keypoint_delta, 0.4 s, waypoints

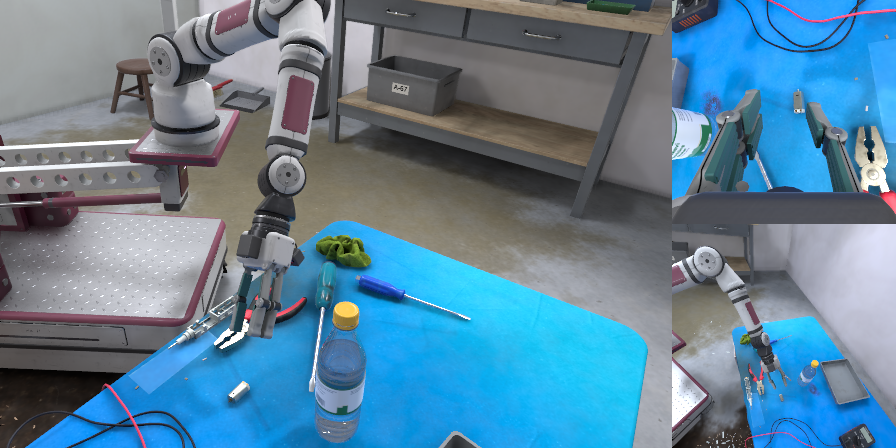R -108 561 601, -15 72 -67, -75 36 55, 45. Camera 680, 3 52 85, 100 -6 0

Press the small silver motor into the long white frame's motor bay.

R508561481467491495467473489
